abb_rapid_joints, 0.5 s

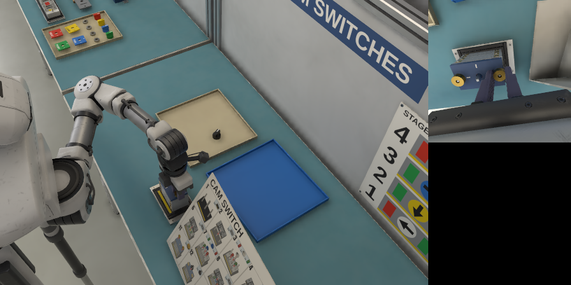R joints -74 94 72 141 -107 -98 98, 531 14 98, 0 0 -100, 23 -97 0, 21. Torso joints 643. Base. Camera 402 -658 1153, 22 60 -77, 94 -34 0
MoveAbsJ [-73.7,94.3,71.8,140.9,-106.9,-97.9,97.5], vmax, fine, tool0;
g_MoveTo 20.7;
Set_torso [643.1];
Set_base [0.0,0.0,0.0];

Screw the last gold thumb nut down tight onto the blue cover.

MoveAbsJ [-73.6,94.0,72.1,141.0,-106.6,-98.0,111.3], vmax, fine, tool0;
g_MoveTo 11.5;
